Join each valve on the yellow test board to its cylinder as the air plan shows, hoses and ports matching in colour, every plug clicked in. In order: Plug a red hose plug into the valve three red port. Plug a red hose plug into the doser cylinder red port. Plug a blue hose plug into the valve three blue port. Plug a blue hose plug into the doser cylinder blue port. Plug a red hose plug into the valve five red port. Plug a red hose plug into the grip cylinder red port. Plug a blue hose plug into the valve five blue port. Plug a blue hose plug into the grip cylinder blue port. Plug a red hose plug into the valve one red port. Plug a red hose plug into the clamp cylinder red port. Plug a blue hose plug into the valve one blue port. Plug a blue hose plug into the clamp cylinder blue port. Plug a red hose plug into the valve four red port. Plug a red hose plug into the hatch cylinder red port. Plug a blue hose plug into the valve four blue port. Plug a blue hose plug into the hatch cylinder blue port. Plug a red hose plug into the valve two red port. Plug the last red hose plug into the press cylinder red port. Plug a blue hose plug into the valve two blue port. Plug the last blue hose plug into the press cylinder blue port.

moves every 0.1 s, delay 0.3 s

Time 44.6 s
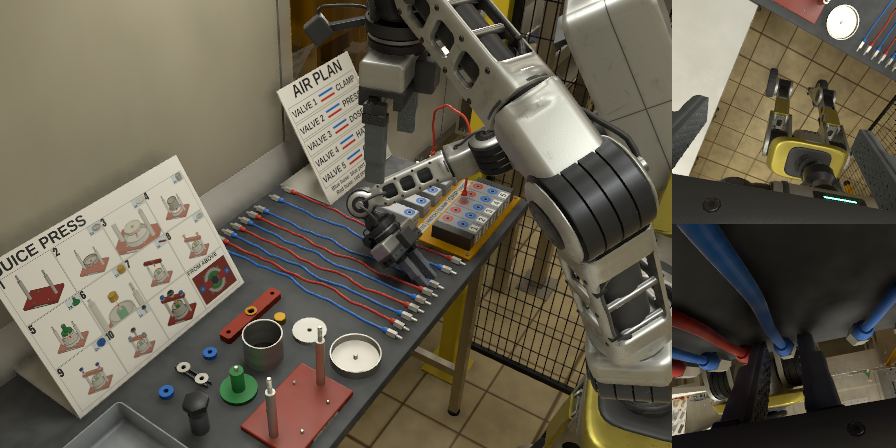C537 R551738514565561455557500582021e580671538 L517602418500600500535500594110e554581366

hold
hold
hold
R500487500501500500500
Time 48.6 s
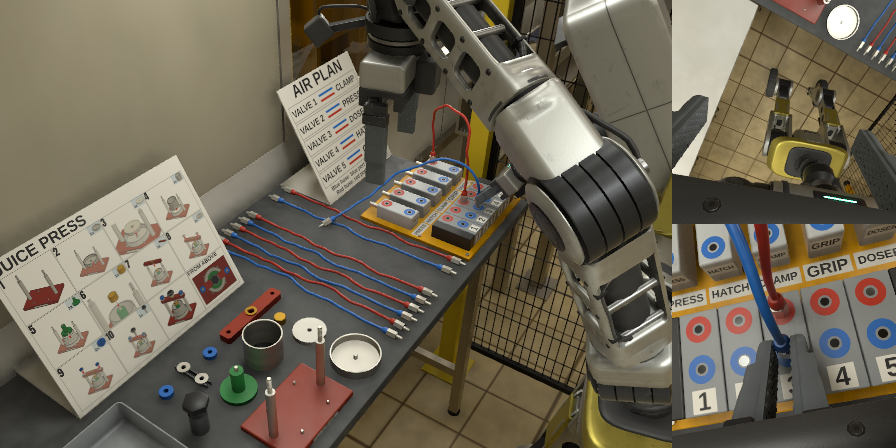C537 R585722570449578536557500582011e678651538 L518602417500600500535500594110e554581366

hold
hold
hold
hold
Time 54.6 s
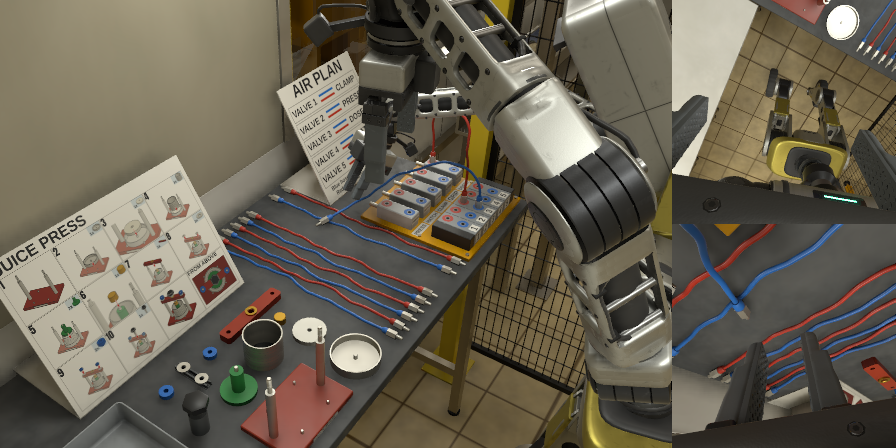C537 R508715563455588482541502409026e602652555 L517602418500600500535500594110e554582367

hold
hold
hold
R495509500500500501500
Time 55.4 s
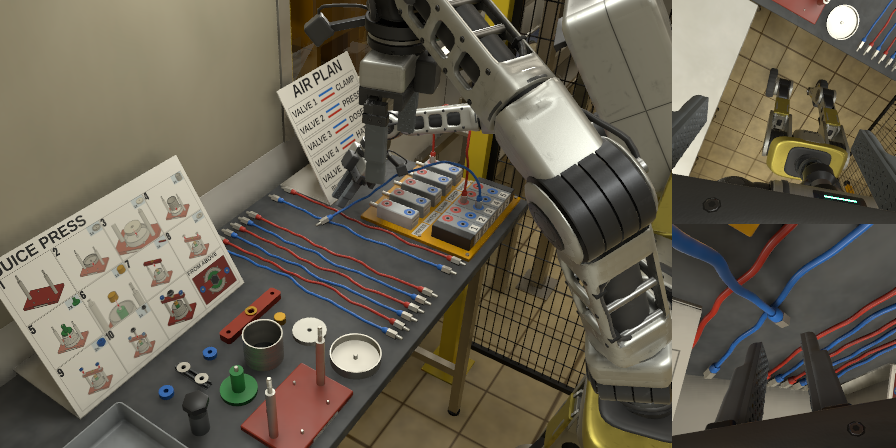C537 R502726569447584486525500403026e597659552 L518602418500600500535500594110e554582367

R498514499
R500510501
R500506501
R500502500
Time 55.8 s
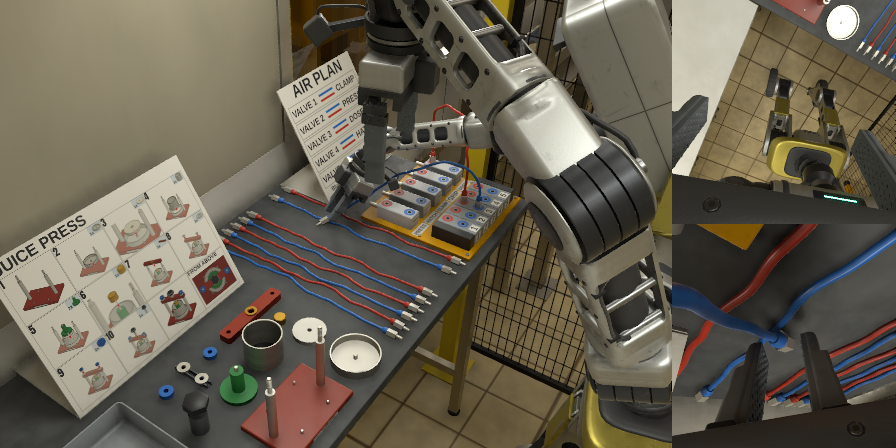C537 R498734569447584486525500403026e590665547 L517602418500600500535500594110e554582367

hold
hold
hold
R500500500500500500473
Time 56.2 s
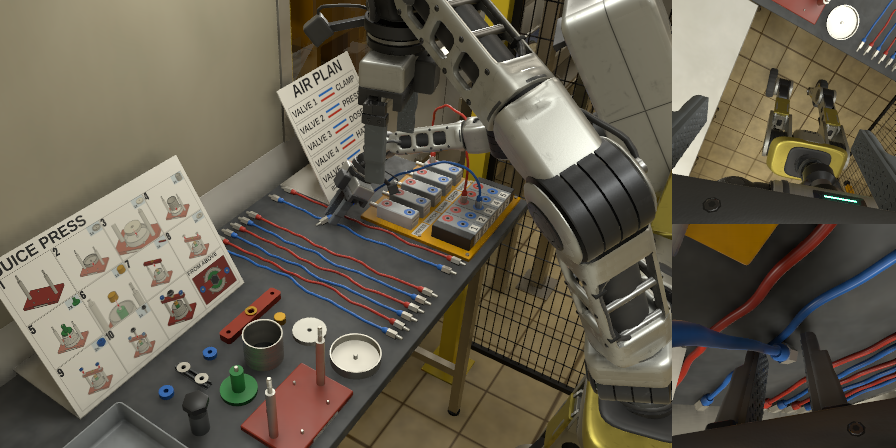C537 R498737569447584486525500403026e589667546 L517602418500600500535500594110e554582367

hold
hold
hold
hold
hold
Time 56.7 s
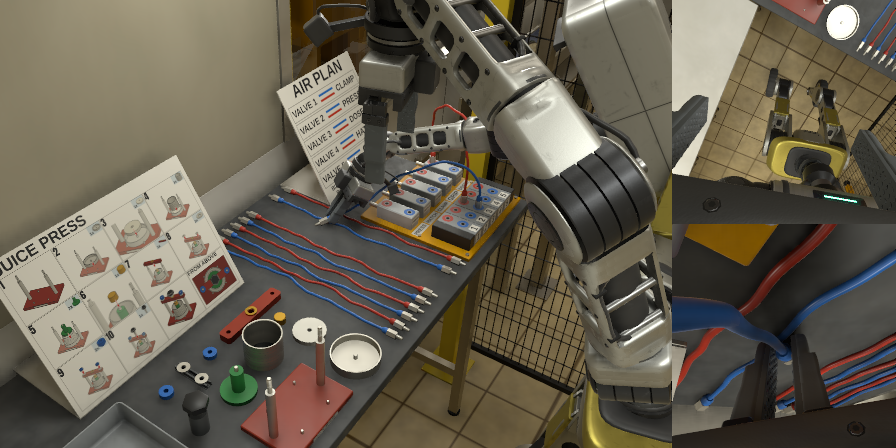C537 R498737569447584487525500403012e589667546 L517602418500600500535500594110e554582367

R501487500
R503473498502498498500
R514468494507494491500e509467513
R525471488512490483500e507463511
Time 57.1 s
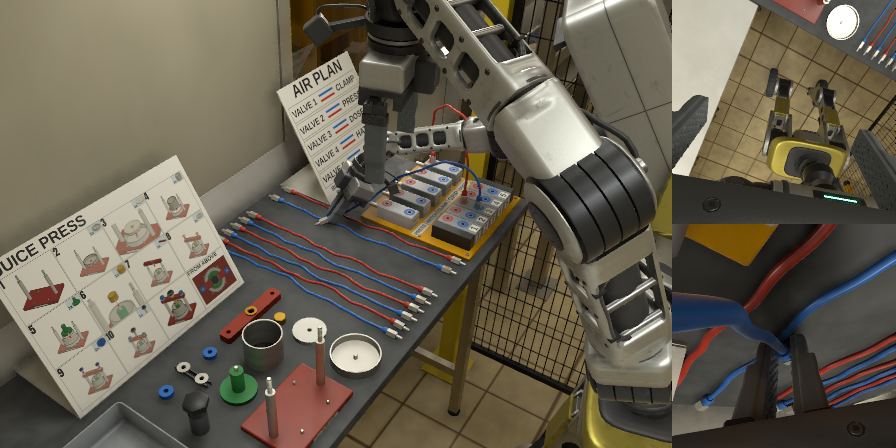C537 R498737569447584487525500403011e589667546 L517602418500600500535500594110e554582367

R532475486515487478500e505464506
R534478485516486477500e501470503
R534478484517486476500
R535479485517487476500
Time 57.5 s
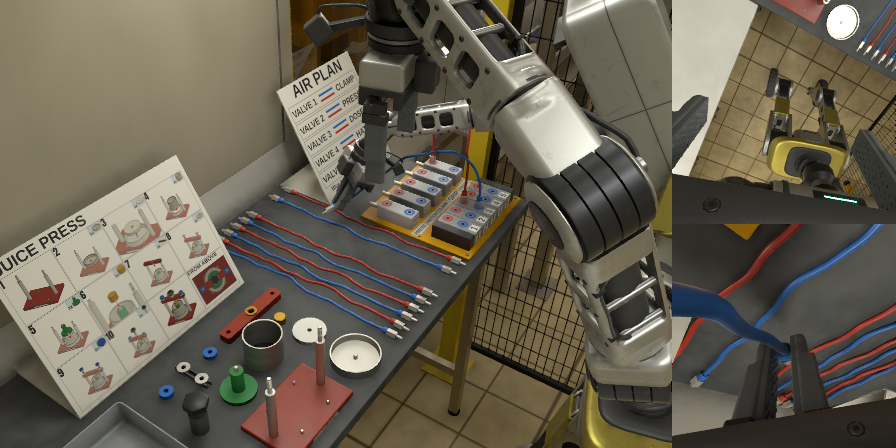C537 R504724566459591491533506406011e593655551 L517602418500600500535500594110e554581366

R535479487517487476500
R537481492517487476500
R540486505515488479500
R541491519512490482500
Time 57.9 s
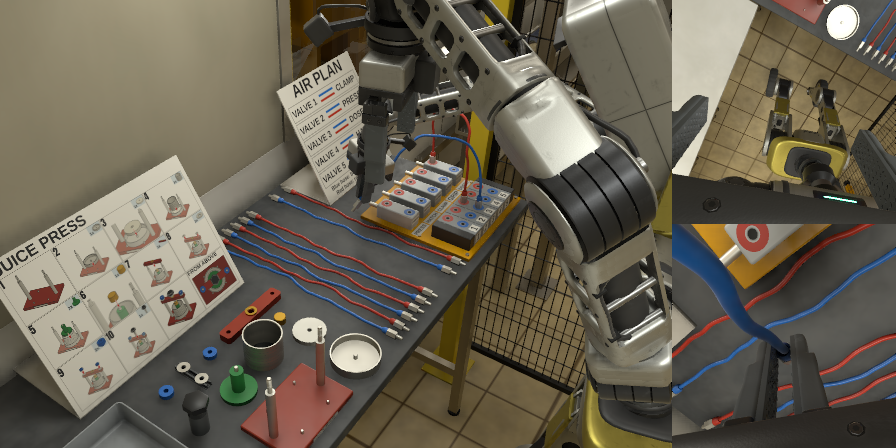C537 R519715559492599511555513417011e593643551 L517602418500600500535500594110e554581366

R539497531508493487500
R535501537506495491500
R533503539505496493500
R532503540504496494500
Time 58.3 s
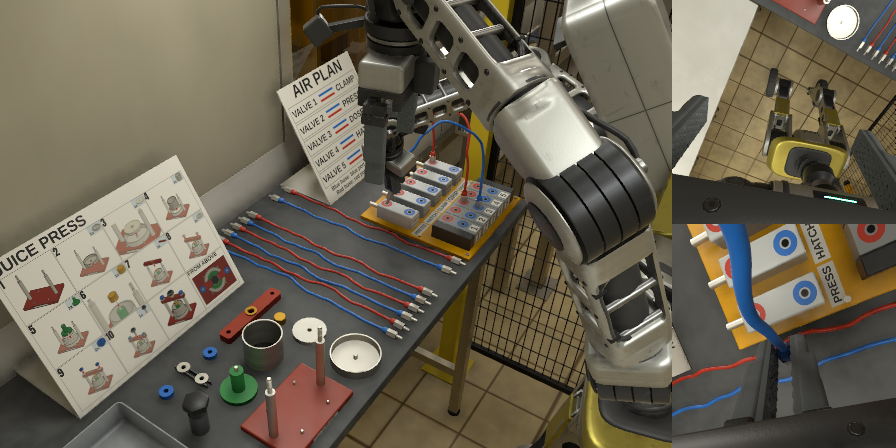C537 R536708561518592533572511431011e595637551 L517602418500600500535500594110e554581366

R532503540504497495500
R532503540505497494500
R532503540505496494500
R532503540504497494500e525511505
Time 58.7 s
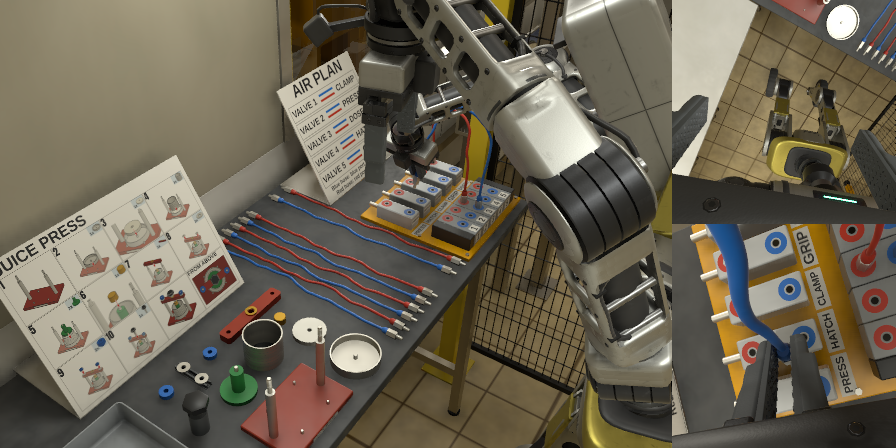C537 R551709578526587542578507437011e605638555 L517602418500600500535500594110e554581366

R531503539504497495500e522514505
R529504536504497496500e518508503
R524506531502498497500
R518509525
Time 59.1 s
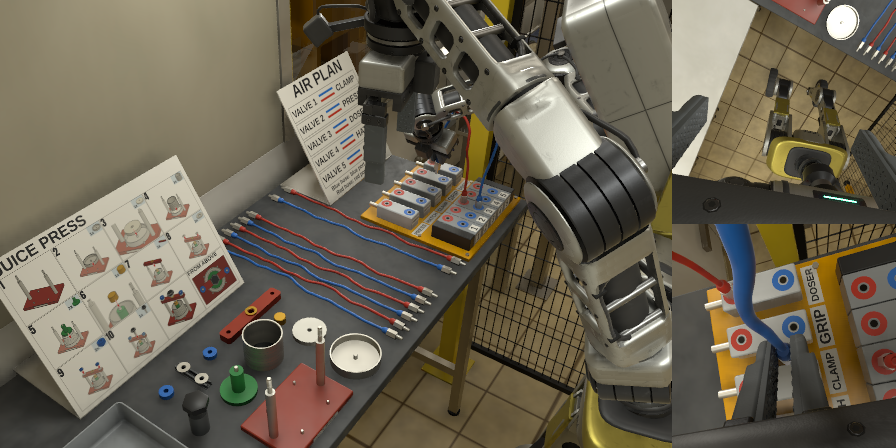C537 R565711596531582548581504442011e615641558 L517602418500600500535500594110e554582366

R510513514501500500500
R503516505
R500515500
R499512499
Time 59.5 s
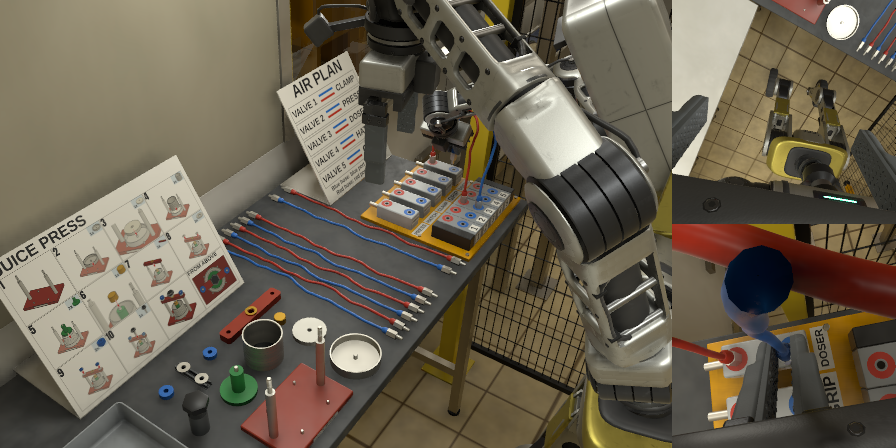C537 R576713609534579552583502444011e621644559 L517602418500600500535500594110e554581366

R500507500
hold
R500503500
hold
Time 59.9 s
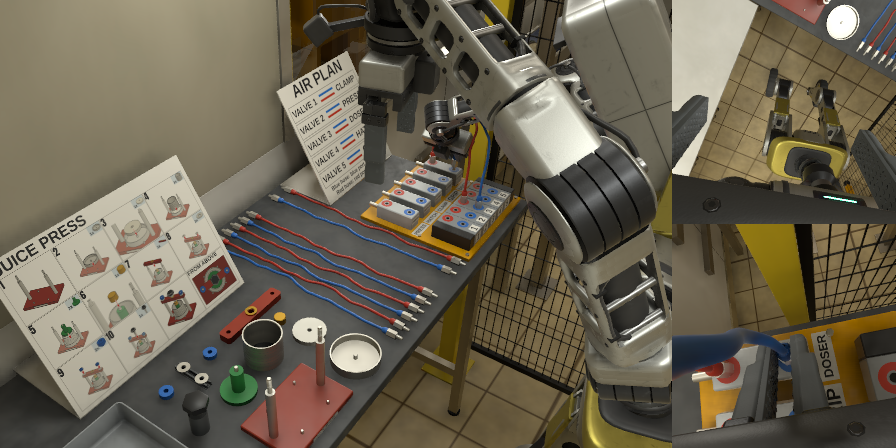C537 R577720611534578553583502444011e620646559 L517602418500600500535500594110e554581366

R500504500
R500508500
R500512500
R499515501
R500518501
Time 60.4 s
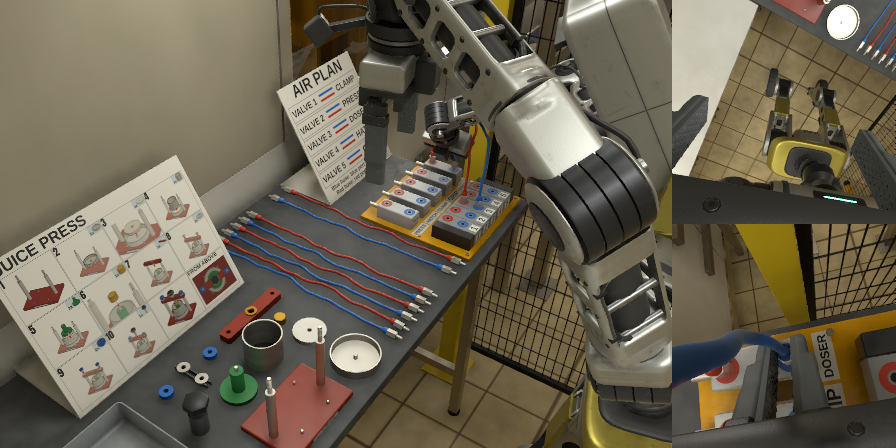C537 R577720611533578553583503444011e619646559 L518602418500600500535500594110e554581366

R500516501
hold
hold
R500508501
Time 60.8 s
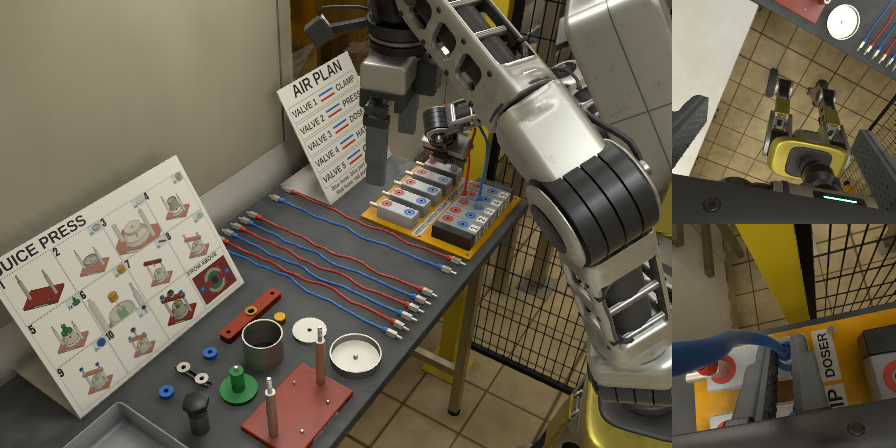C537 R577722611534577554582503444011e618647559 L518602417500600501535499594110e554581366

R500503501497499501510
R500501501
R500501501499500501500
hold
R498497497
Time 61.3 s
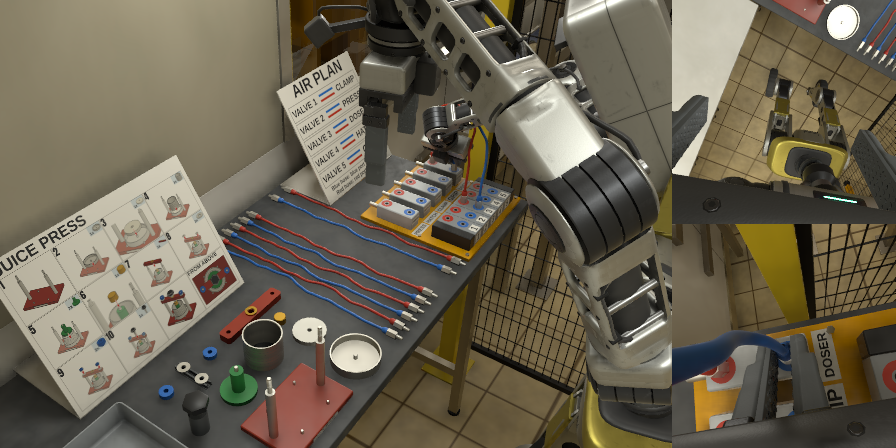C537 R577722611534578553583502444013e618647559 L517602418500600500535500594110e554581366

R491489486
R482480474499499501500
R474479464495496502500
R468485458490493503500
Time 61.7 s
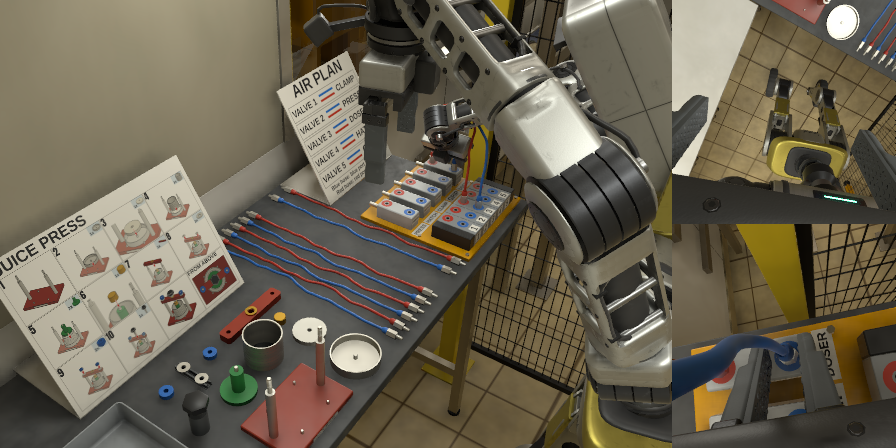C537 R577722610533578552583502444021e619647559 L517602418500600500535500594110e554581366

R464490455487491505500e490490498
R463493454485490505500
R462493453484489506500
R462494453484489506500
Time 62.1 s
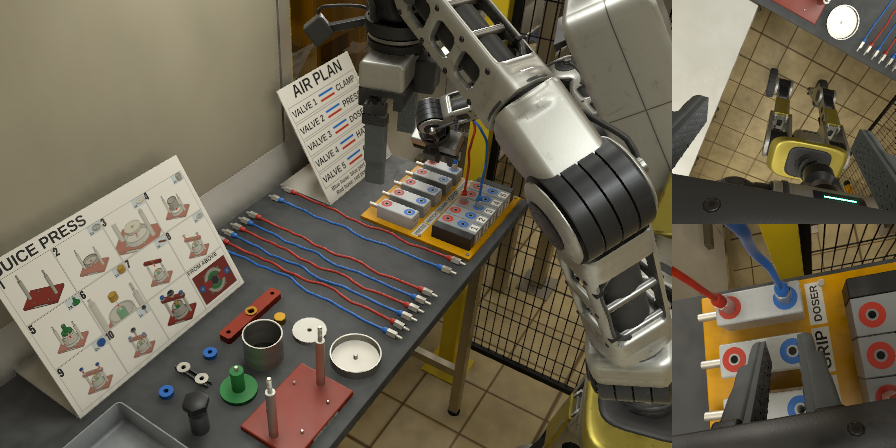C537 R566714596528583548586501449021e617644559 L517602418500600500535500594110e554581366

R463495453483488505500
R465496454482487504500
R477499457478482501500
R491503462474477497500
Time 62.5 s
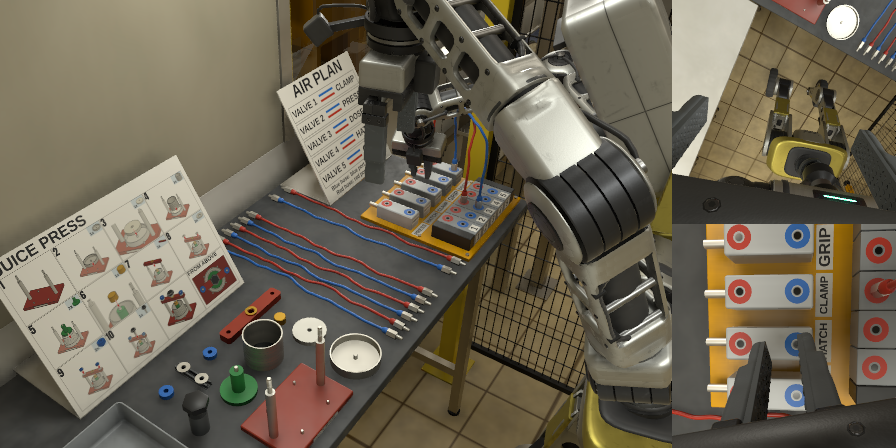C537 R549711575513594531593499464021e612641557 L517602418500600500535500594110e554582367

R504506470472474494500
R512509477473473492500
R517510481474473491500
R520511483474473490500
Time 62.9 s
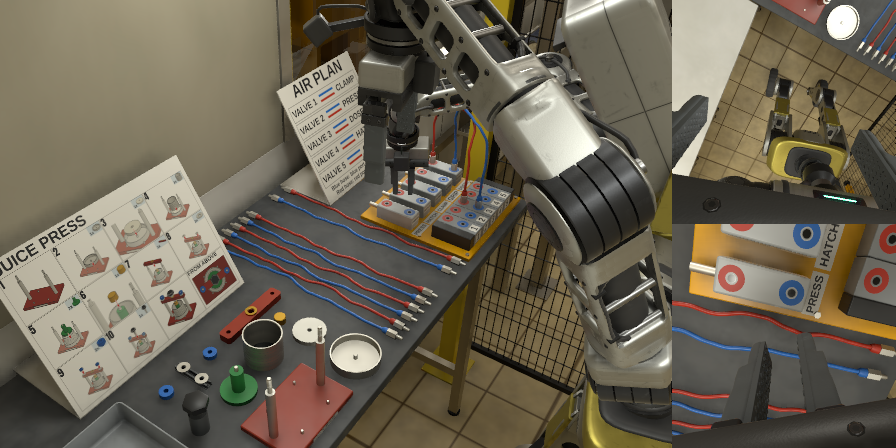C537 R539710556508600501599492491021e605642556 L517602418500600500535500594110e554582367

R522511484474472490500
R522511484474472490500
R521512484475472489500e474519486
R520514485476474490500e473520484
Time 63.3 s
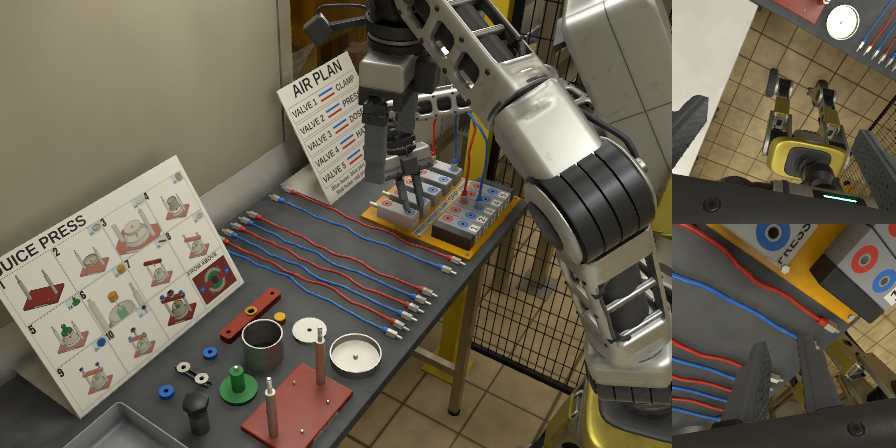C537 R546714547528591469592484536021e600648554 L517602418500600500535500594110e554582367

R515520489481480492500e478522483
R510524493488487495500e483520484
R505517496495493498500
R502506499
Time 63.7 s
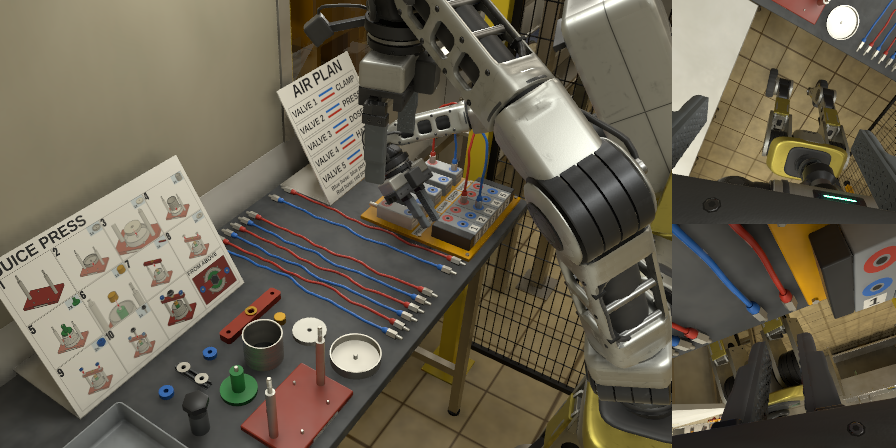C537 R555720540556569455567494574021e590657549 L517602418500600500535500594110e554582367

R501501500500500500500
hold
hold
R502506497
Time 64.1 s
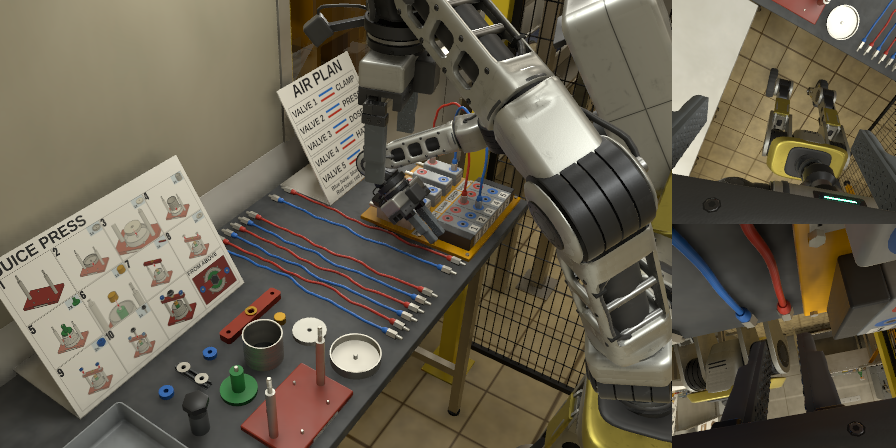C537 R558727538565562455556500583021e585662545 L517602418500600500535500594110e554581366

R505513495500501500500
R507516494500502500500
R507515494500502500500
R505512495
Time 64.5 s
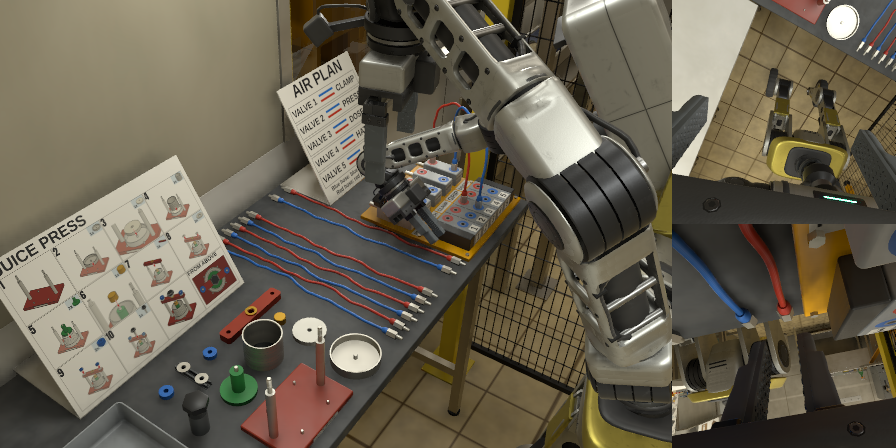C537 R558728538565561455557500582021e585663545 L517602418500600500535500594110e554581366

R504510497
R503510498
R503509498
R505505497
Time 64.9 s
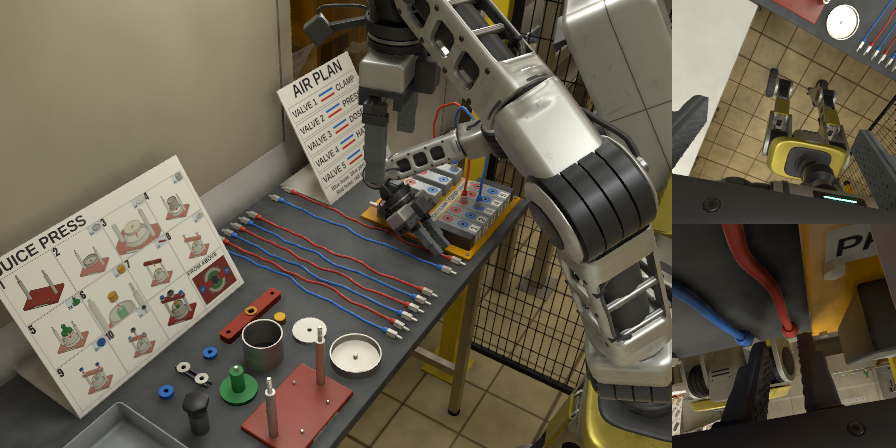C537 R561734535564561454559500581021e587666545 L517602418500600500535500594110e554581366

R506502496
R507501496
R506501496
R504500498
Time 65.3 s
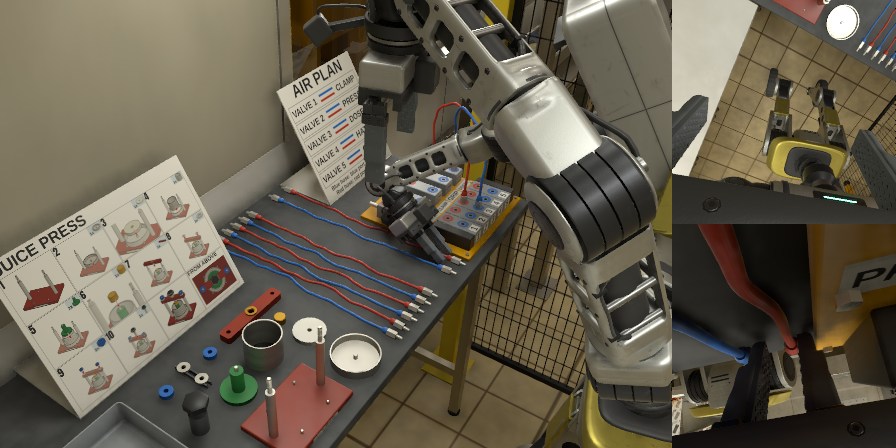C537 R563737534564561454559500581021e588667545 L517602418500600500535500594110e554581366

R502500499500500500478
hold
hold
hold
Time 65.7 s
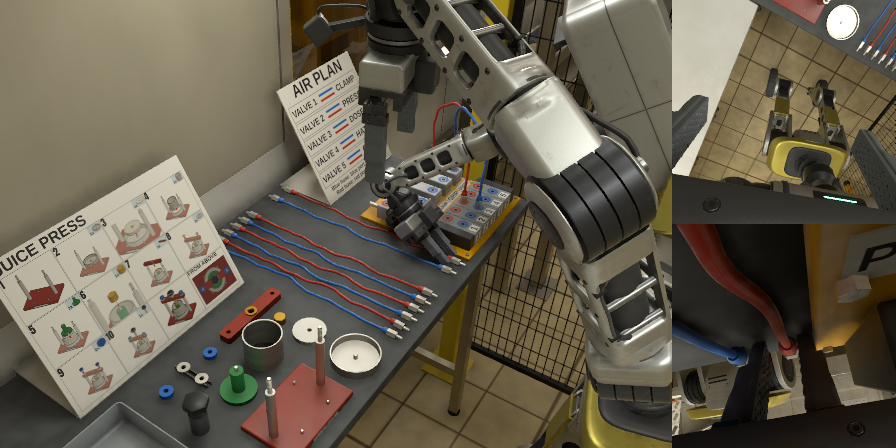C537 R565738533564561454559500581021e591666547 L517602418500600500535500594110e554581366

hold
hold
R500488500
R500473500501500502500
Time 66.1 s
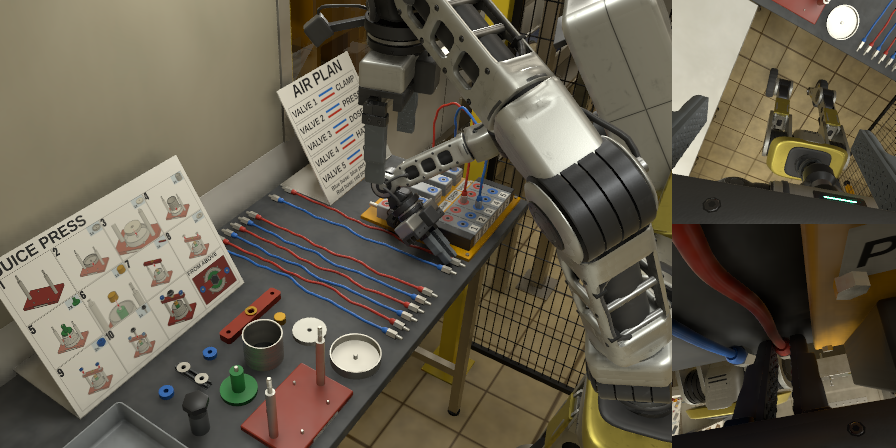C537 R565737533564561454559500581011e591666547 L517602418500600500535500594110e554581366

R502461499504500506500
R505455497508500510500
R506450495510500515500
R506447494512500517500
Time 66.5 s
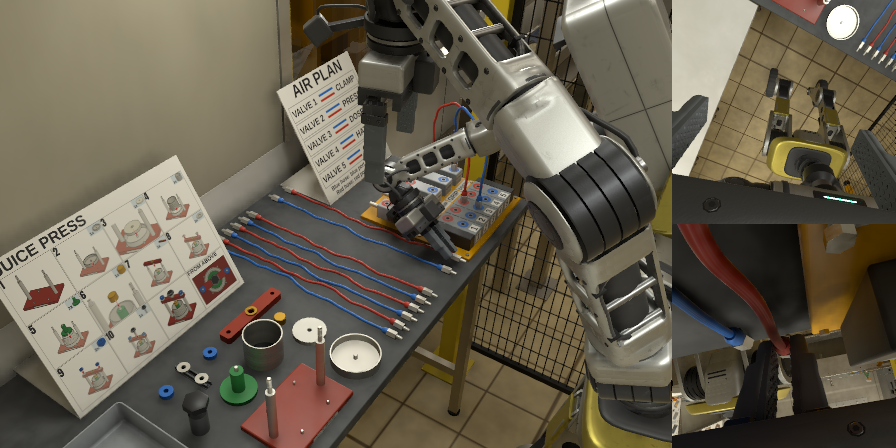C537 R565732533563563454559500581011e593663549 L517602418500600500535500594110e554581366

R507447494513500518500e542472510 Le501500500
R508449495513499519500e542478506
R510456498514499521500e545486503
R514466503516500523500
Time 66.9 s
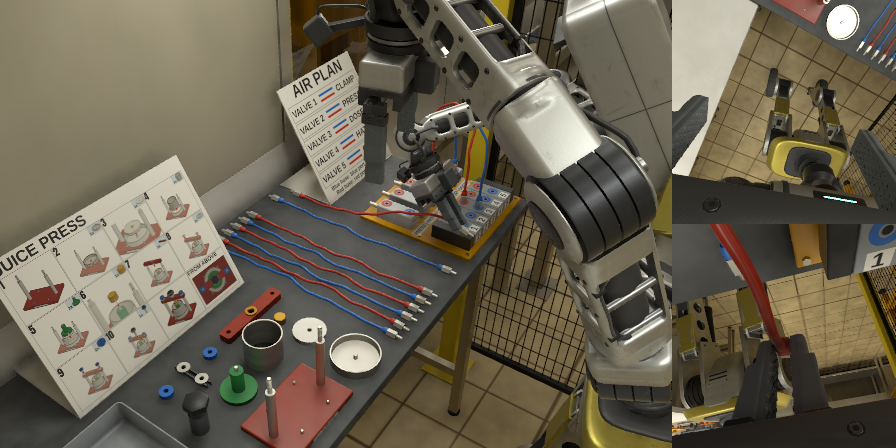C537 R567711531548581466559500581011e611649557 L517602418500600500535500594110e554581366

R517487510517500524500
R519509517517500524500
R520526523517500524500
R521535528516499523500
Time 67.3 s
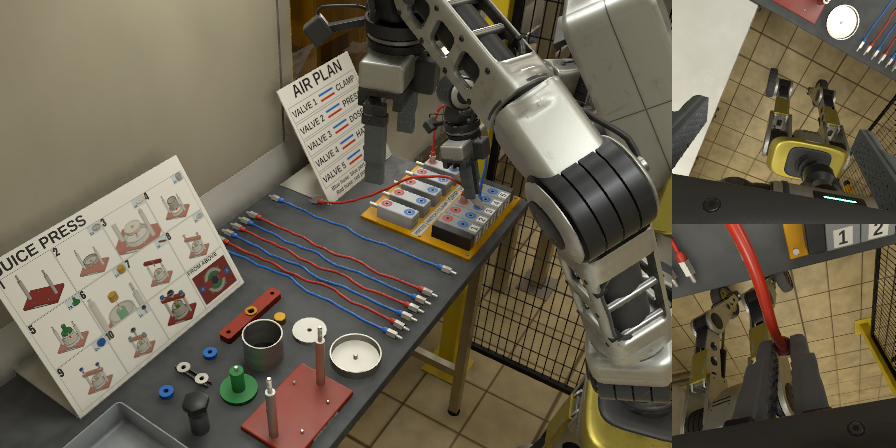C537 R572692530518597486558501581011e631643559 L517602418500600500535500594110e554581366

R522533534514499520500e569515462
R522525539512500517500e560511458
R521517544510500513500e548509460
R521511547507500510500e532505467
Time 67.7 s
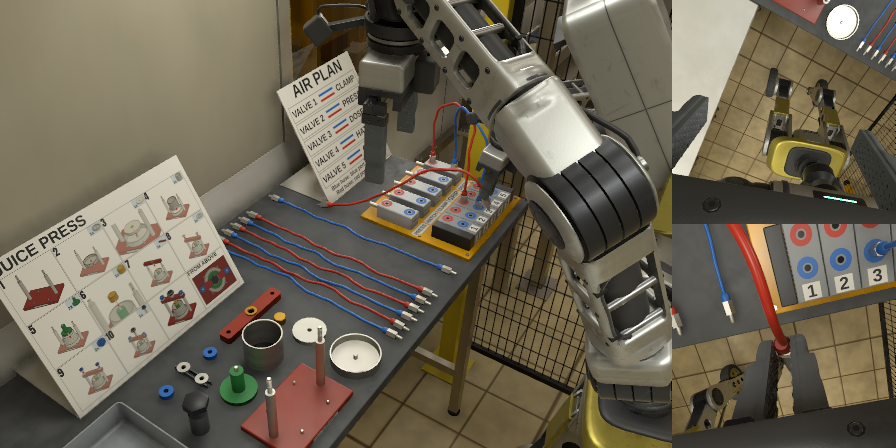C537 R581701540482598512558501582011e660649551 L517602418500600500535500594110e554581366

R520508548506500508500e523504474
R519507548506500507500e517505480
R518507547506501508500
R515507546505501508500
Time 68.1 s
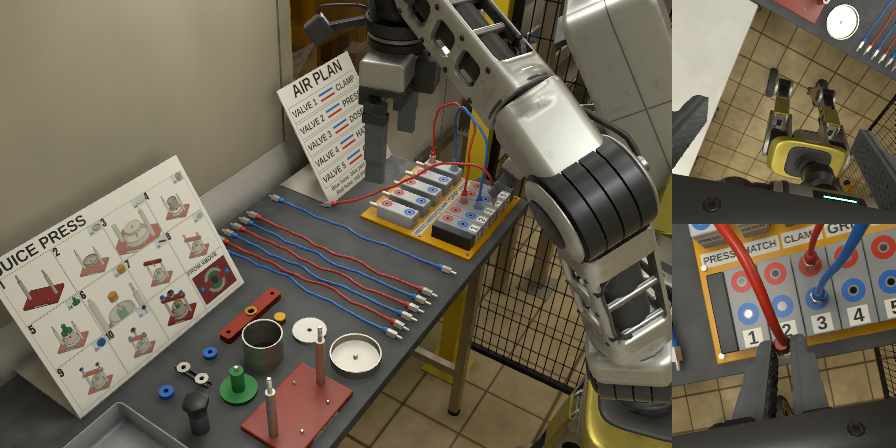C537 R590709558462589525557501582011e682653534 L517602418500600500535500594110e554581366

R502506541504500505500e496502506
R488506534503500503500e485505518
R479506525e481504522
R479508518
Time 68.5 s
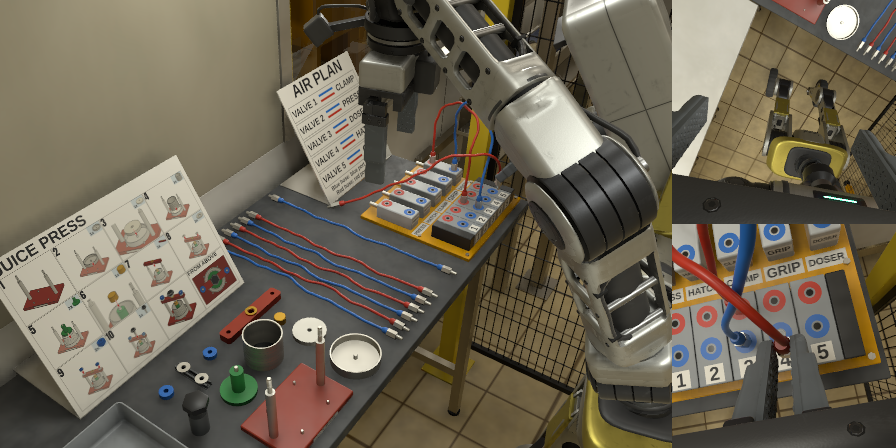C537 R597712579452582532557501582011e686654528 L517602418500600500535500594110e554581366

R487511509
R495515503e493494508
R499515500e496493505
R500512499e497493504
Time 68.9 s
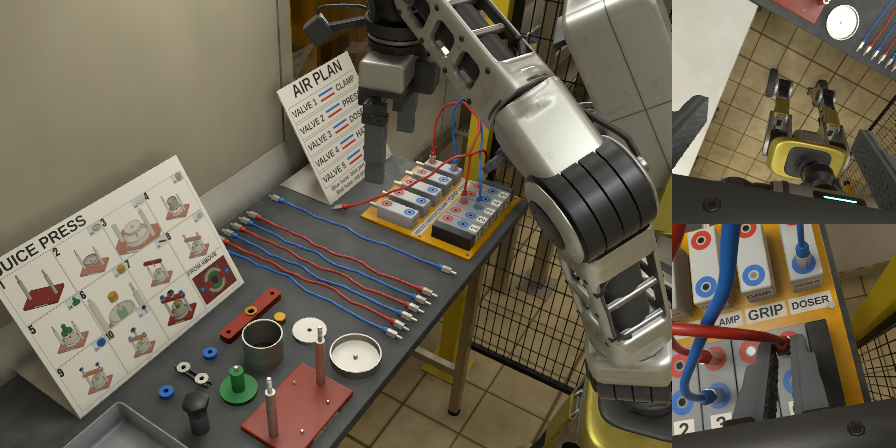C537 R590715591450579534557500582011e679655537 L517602418500600500535500594110e555581366

R500507500
R501504500
hold
hold
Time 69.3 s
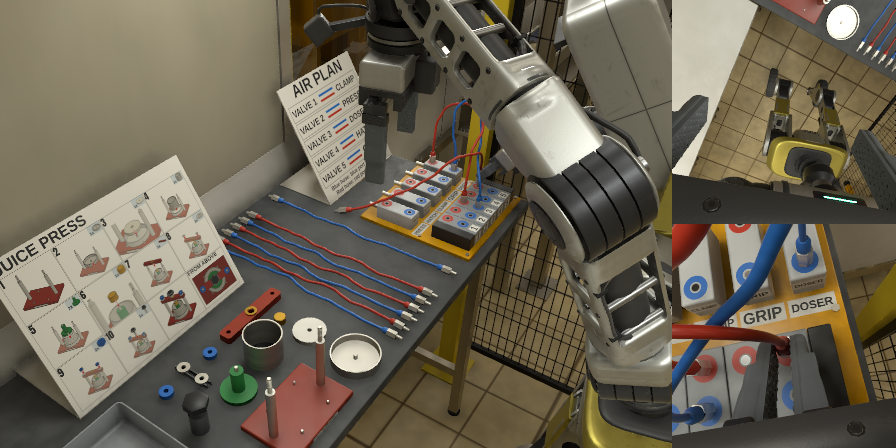C537 R589721592450579535557500582011e676653540 L517602418500600500535500594110e555581366

R501508500
R501513500
R501516500e492495507
R502518500e491493508
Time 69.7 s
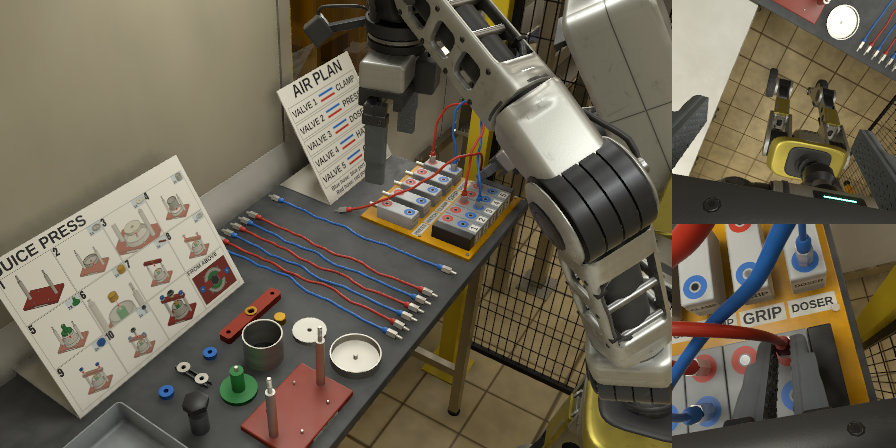C537 R589721592449579535557500582011e676652540 L517602418500600500535500594110e555581366

R503518500
R502514500
hold
hold
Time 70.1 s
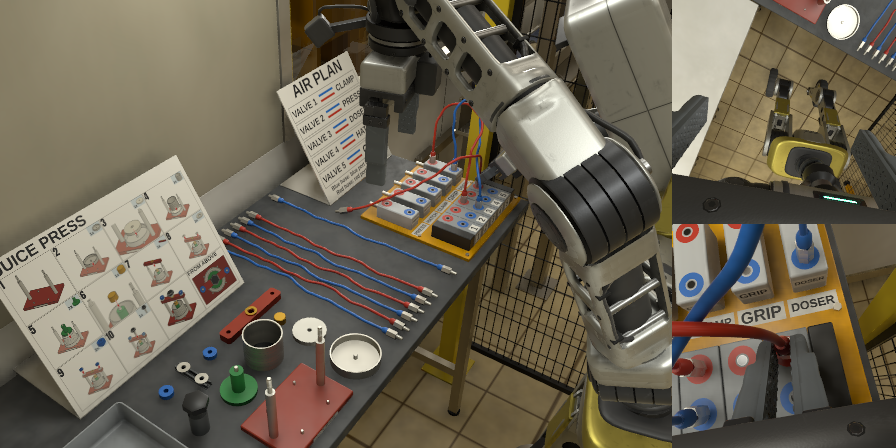C537 R589723592448578536557500582011e675651541 L518602417500600500535500594110e554581366

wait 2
R502508500
R502503500497500497515
R501502500
hold
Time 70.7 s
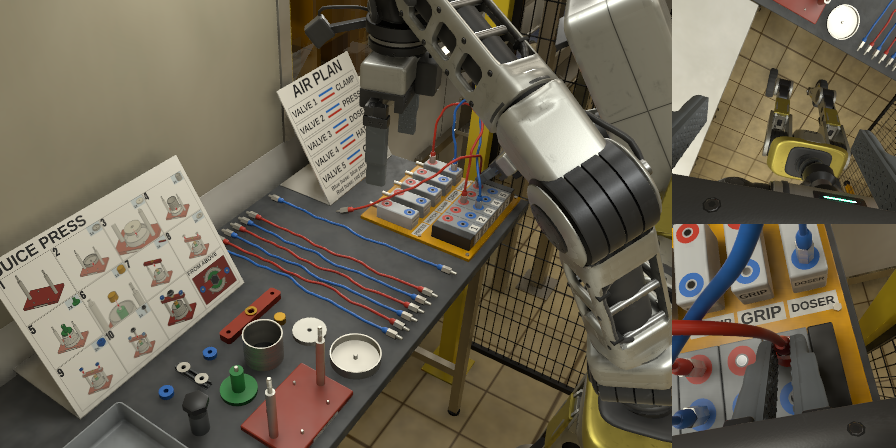C537 R589723592448577536557500582011e675651541 L518602417500600501535500594110e554581366

hold
R503498498
R513490492
R524481484e526497475
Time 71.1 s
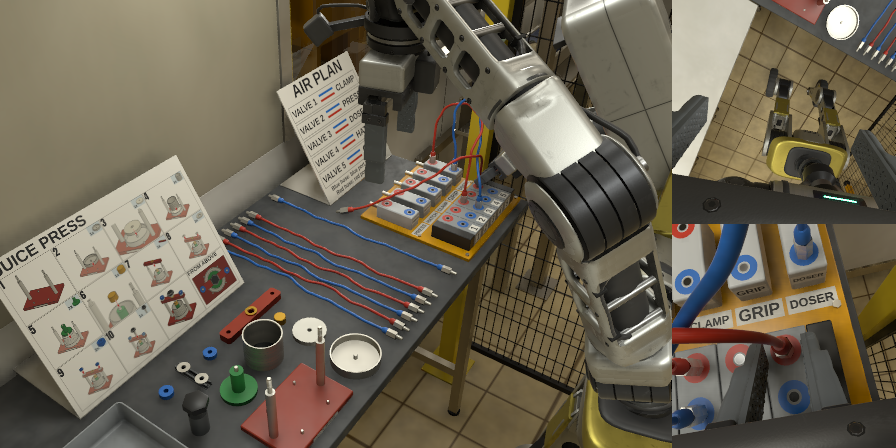C537 R589724592450579534557501582026e674650541 L517602418500600500535500594110e554581366

R529477479e530496468
R526478475499501499500e526494469
R510483467496503496500e514493482
R492487458492506492500e501496500
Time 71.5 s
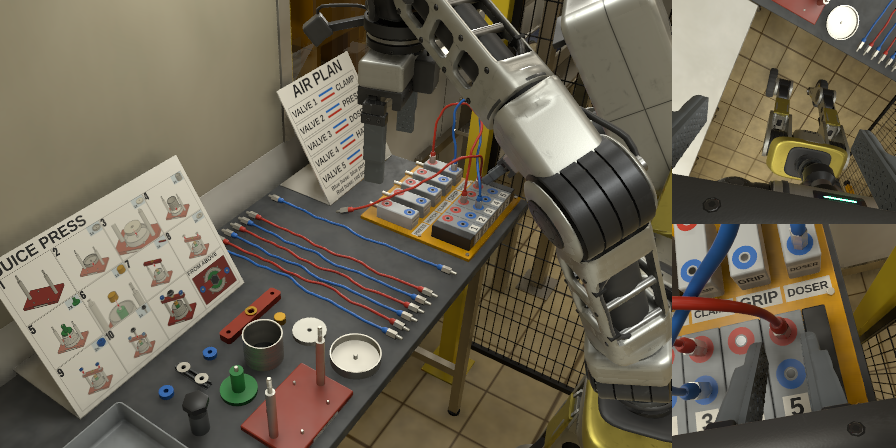C537 R595720588450579534557501582026e680649536 L517602418500600500535500594110e554581366

R479492454490508490500e486499519
R471495453489509489500e473501533
R469496452489509489500e461502541
R469496452489509489500e452502543
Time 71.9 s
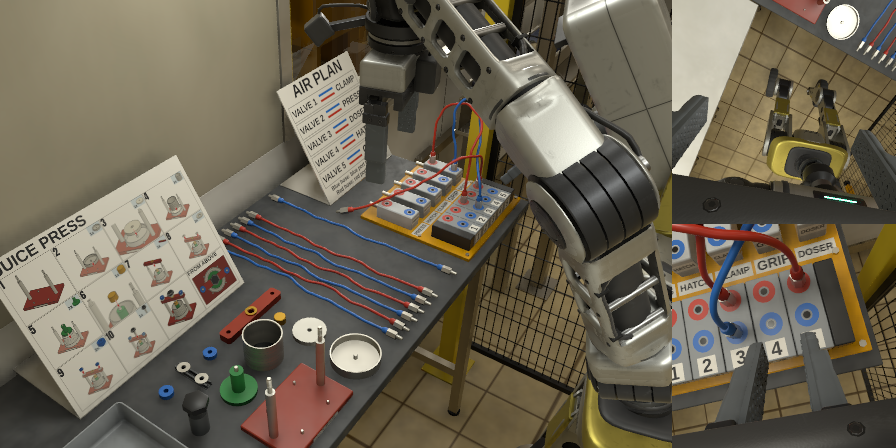C537 R600711574457584532561502579026e687647528 L518602418500600500535500594110e554581366

R468496451488510488500e442502544
R467496452488511489540
R463495458488515490540
R458494466487520491531
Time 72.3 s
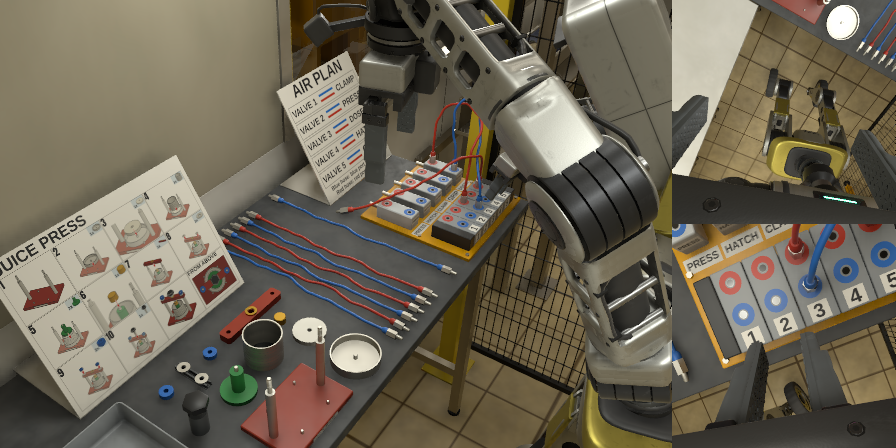C537 R587709553475594522572503569026e672647543 L517602418500600500535500594110e555581366

R451493480487526494500
R448494492488532496500
R449494502490535498500
R452495510491536500500e463498499
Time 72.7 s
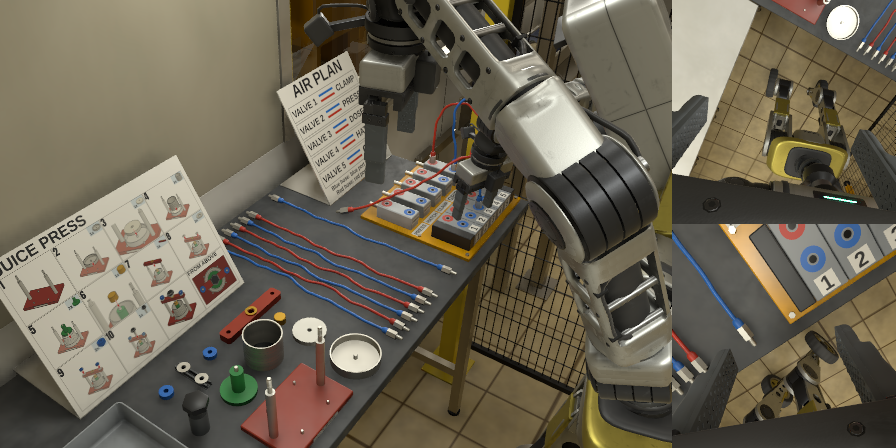C537 R571707535494600507586502551075e641647558 L517602418500600500535500594110e555581366

R456497516491536502500e474498499
R460500521492536503500e482501498
R466504526492536505500e490503499
R470506529493536507500e496503499
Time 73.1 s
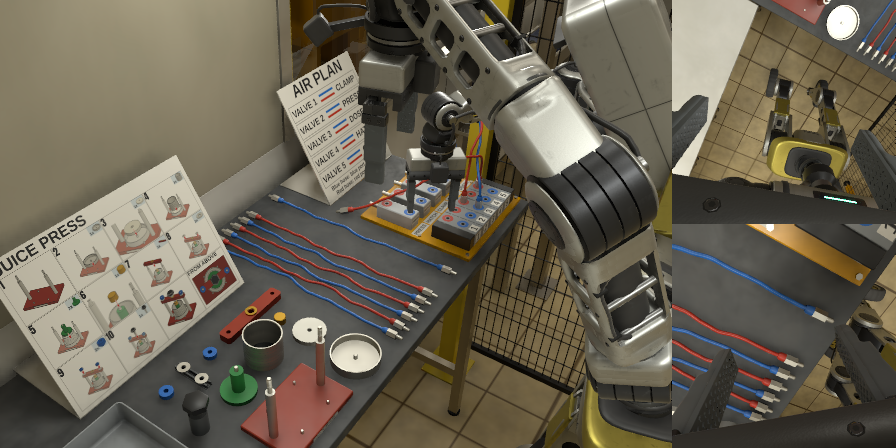C537 R548704534498600493600502501075e619647559 L517602418500600500535500594110e555581366

R474509533494536508500
R476511536494535509500
R479512539495535509500
R480512540495536509500
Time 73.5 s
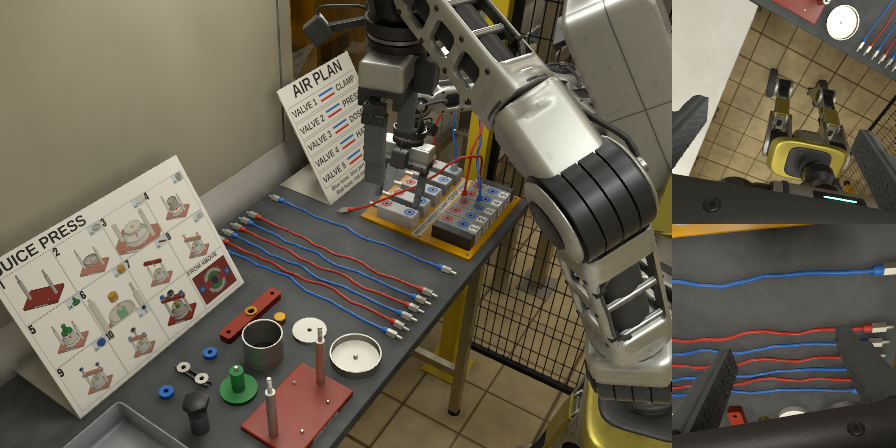C537 R533705544486598484586504449075e613648558 L517602418500600500535500594110e555581366

R480512539495536510500
R480512539495536510500
R480512540496536509500
R482511537496533509500
